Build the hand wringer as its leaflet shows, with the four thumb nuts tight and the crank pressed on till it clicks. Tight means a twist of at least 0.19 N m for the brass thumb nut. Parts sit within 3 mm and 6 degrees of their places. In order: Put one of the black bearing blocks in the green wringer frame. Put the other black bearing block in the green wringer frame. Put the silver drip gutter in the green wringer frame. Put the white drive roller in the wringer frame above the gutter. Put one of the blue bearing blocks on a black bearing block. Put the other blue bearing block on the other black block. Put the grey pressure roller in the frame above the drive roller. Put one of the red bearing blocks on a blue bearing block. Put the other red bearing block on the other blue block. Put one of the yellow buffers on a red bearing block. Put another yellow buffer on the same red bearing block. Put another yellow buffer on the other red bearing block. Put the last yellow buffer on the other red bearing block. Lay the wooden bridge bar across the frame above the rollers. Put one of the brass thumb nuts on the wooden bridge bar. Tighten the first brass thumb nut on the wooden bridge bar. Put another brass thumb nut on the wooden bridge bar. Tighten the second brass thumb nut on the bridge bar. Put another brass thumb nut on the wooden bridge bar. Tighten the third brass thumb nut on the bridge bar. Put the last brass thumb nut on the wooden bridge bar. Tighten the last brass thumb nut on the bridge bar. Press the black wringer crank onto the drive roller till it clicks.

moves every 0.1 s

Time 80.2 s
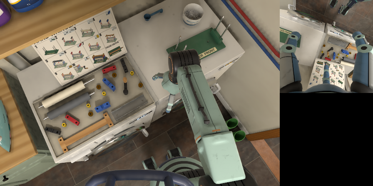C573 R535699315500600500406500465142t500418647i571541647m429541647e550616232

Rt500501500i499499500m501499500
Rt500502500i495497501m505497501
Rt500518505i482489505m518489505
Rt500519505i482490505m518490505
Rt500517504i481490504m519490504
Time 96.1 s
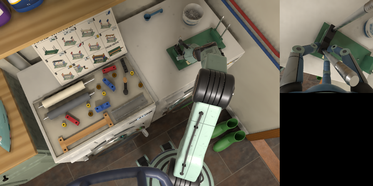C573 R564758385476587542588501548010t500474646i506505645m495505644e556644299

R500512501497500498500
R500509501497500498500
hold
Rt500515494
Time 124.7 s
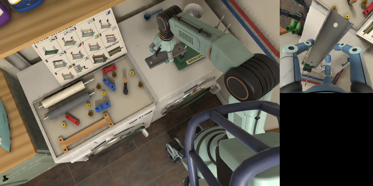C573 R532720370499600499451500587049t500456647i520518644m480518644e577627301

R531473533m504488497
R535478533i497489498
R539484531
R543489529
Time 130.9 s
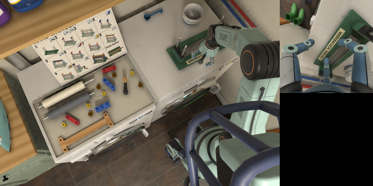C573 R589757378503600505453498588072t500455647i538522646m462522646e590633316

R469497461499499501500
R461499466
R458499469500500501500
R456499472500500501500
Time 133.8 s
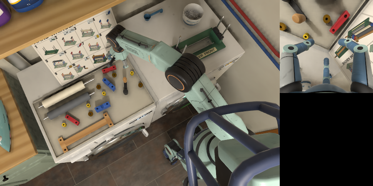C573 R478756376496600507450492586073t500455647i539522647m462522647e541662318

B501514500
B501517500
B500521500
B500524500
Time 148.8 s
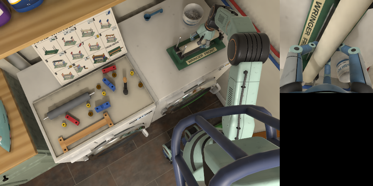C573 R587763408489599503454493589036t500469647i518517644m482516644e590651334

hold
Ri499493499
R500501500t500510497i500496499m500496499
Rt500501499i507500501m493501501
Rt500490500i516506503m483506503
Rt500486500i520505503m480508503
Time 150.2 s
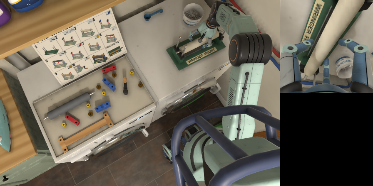C573 R587756408489599503454493589073t500455646i539523647m461522647e590649332

R500478500
R500488500
R500497500
hold
hold
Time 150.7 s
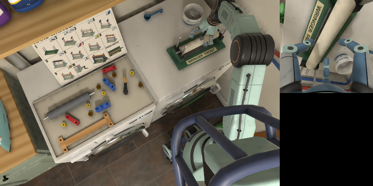C573 R587752408489599503454493589073t500455646i539523647m461522647e590646330

R501484498t500511500i491494500m509495500
R502467497t500512500i490494500m511494500
R502455496t500512500i490494500m511494500
R500451495t500504500i495497499m505497499
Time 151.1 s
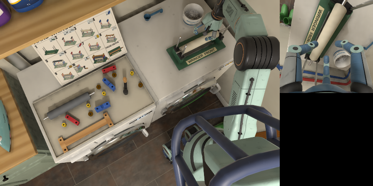C573 R588737406489599503454492589050t500468647i529517647m472517647e590641326

R494450491499503500500t500513496i483490494m516491494
R485455487498507500500t500504499i495497499m505497499
R471468482498510500500t500510497i488493496m512493496
R460481478498512499500t500495502i506503503m494503503
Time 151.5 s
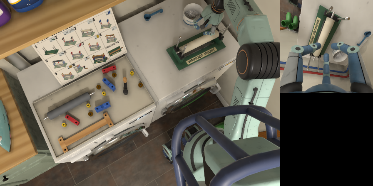C573 R578720400490599502465494593027t500477644i518510643m482510644e587634316

R455493475498513499500
R453498475498513499500
R452500476498513500500i503502501
R452501476498513500500
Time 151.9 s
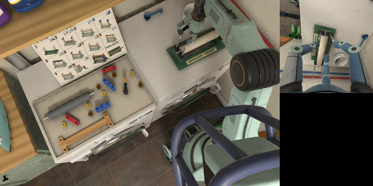C573 R558719389492600502484497599042t500470646i525514647m475514647e581629308

R452503476498513499500
R453506476498513499500
R454510478499512500500
R454514479499512500500
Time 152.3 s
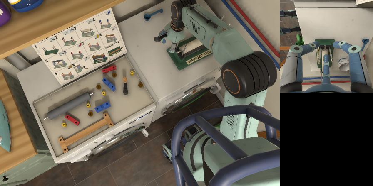C573 R537723379494600502503498600043t500470646i525515647m475515647e574628303

R454517479499513500500
R454519480499513500500
R454520480499513500500
R455521481499513499500
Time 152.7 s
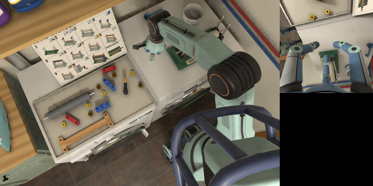C573 R520730371495600502520499598043t500470646i525515647m475515647e566631304

R455521480499513499500
R455521480499513500500
R455520481499513500500
R456520481499513500500
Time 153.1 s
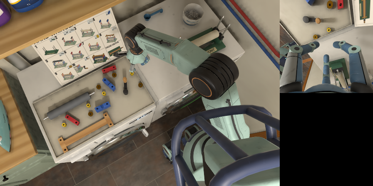C573 R498740361498600501541500591043t500470646i525515647m475515647e555637306

R455520481499513500500
R455520481500513500500
R456521481500512500500
R456521480499512500500
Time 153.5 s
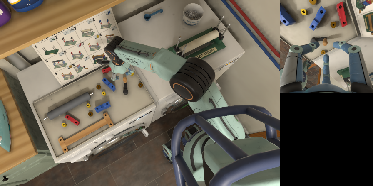C573 R478749353499600500558500581043t500470646i525515647m475515647e543645306

R460520483499511499500
R468518487500510500500
R477516490500507500500
R486514494500503500500
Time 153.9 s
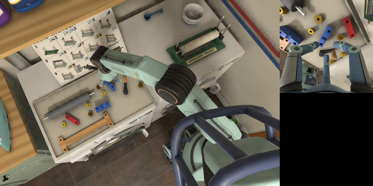C573 R466757347501600500568500573043t500470646i525515647m475515647e532655306

R494509497
hold
hold
hold
hold
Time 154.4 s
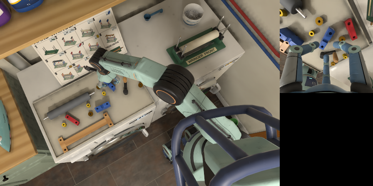C573 R465758347500600500568500573043t500470646i525515647m475515647e531656306

R496510502
R492519503500500501500
R493522503
R497520501
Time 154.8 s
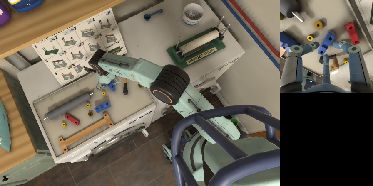C573 R463764348500600500568500573043t500470646i525515647m475515647e528661307

R500517500
R500513500
R500507500
hold
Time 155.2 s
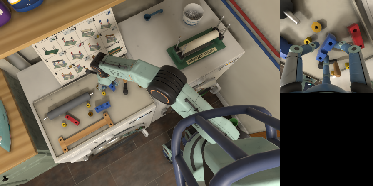C573 R462770348499600500568501573043t500470646i525515647m474515647e527664308

hold
Rt500505500i495497500m505497500
Rt500511500i490494500m511494500
Rt500512500i490494500
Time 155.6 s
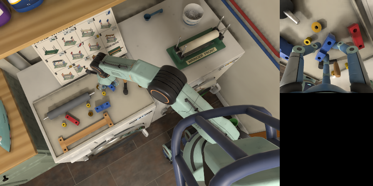C573 R462770348499600500568501573029t500477647i520511647m480512647e527663308

Rt500502500i497498499m504498499
Rt500506497i491494495m509494495
Rt500512493i484490490m515489490
R500498500t500516492i483489490m516488490
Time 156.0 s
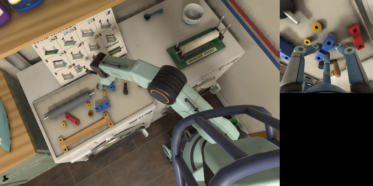C573 R462770348499600500568501573018t500478646i511509644m489509644e527663308

R501484501t500518492i487489492
R503468501t500516493i489490493m512490493
R511458504500501500500m510490493
R521455508500503500500
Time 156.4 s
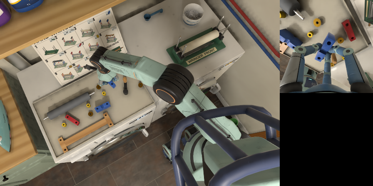C573 R466756349499600500569501572014t500478646i507509642m492509643e531657307

R532461513500504500500
R541470516499505501500
R545477518499505501500
R547480519499505500500i493490494m509489493
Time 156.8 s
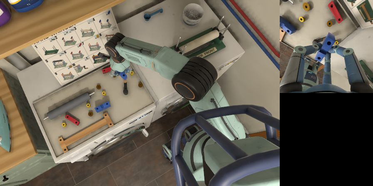C573 R483744356497600500574502567014t500479646i507509642m492509643e544644306

R548482519499505500500
R548482520500505500500
R548482519500505500500
R547482519499506500500
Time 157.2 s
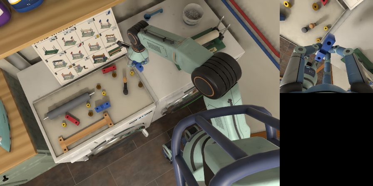C573 R504736365496600499579504561014t500478646i507509642m492509643e557636306

R548482520499506500500
R548482519499505500500i494489495m508488493
R548482519500505501500
R547482519500505501500
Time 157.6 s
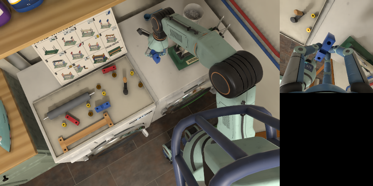C573 R525728373494600499584506554014t500478646i506509642m492509643e567631305

R547482519499505500500
R546483519499505500500
R542485517500505500500
R537488515500504500500
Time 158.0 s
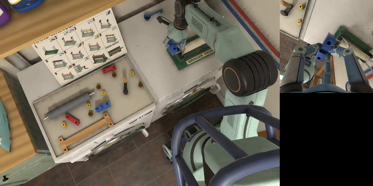C573 R543722380493600498587507549013t500478646i506509642m492509643e575628304

R528494511499503499500
R519499508
R509501504500501500500t500517492i495488494m508487492
R503500501
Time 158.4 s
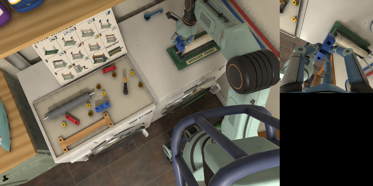C573 R552720384493600498589508546013t500478646i507509642m492509643e578629306

hold
R500500500500500499500
hold
hold
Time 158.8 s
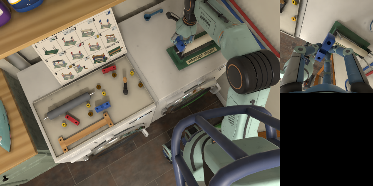C573 R552720384493600498589507546013t500478646i507509642m492509643e578629306

Rm507486493
hold
R500499501
R505500505
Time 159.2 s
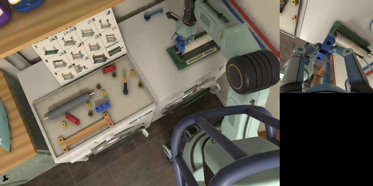C573 R552720384493600498589507546013t500478646i506509642m492509643e578629306

R511501510499500501500
R513501513
R513501513i496488495
R511501510
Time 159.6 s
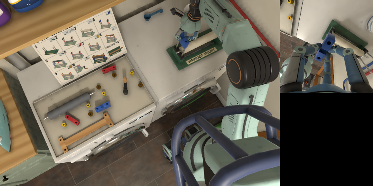C573 R558721389493600497589508546013t500478646i506509642m492509643e579631310

R509501508499501500500
R506502506
R503504504
R501503502
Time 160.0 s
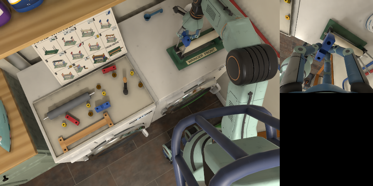C573 R560722392492600496589509545013t500478646i507509642m492509643e580632312

R501503500
R501504500
R500506500
R500508500i497488495m506486493
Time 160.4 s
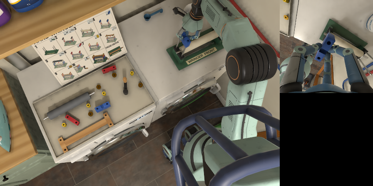C573 R560724392492600496589509545013t500478646i507508642m492509643e580633313

R500509500
R500509499
R500509499
R500505500
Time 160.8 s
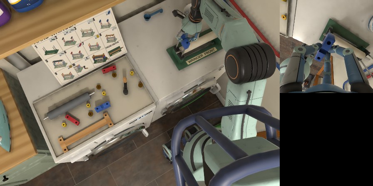C573 R560728391492600496589509545013t500478646i507508642m492509643e579633314

hold
R500500500
Ri498488496
R500502500500500501500
R500515500
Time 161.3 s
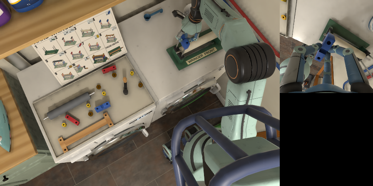C573 R560728391492600496589509545013t500478646i507508642m492509643e579634314

R500529500
R500535500
R500535500
R500530500
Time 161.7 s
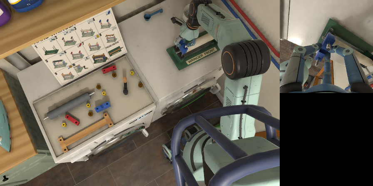C573 R560742391492600496589509545013t500478646i507508642m492509643e578637319

R500525500
R500518499
R500514499
R500507500
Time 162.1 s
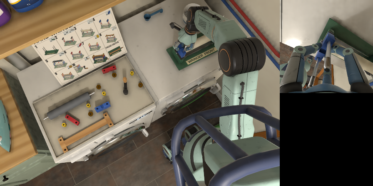C573 R560751391492600496589509545013t500478646i507508642m492509643e578640322

Ri499488496m505485493
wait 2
R500501500t500509496i498495498m504494497
Rt500501500i499500500m500501500
Rt500498500i502501500m498501500
Rt500496500i504502500m496502500
Rt500492500i513506502m488505502
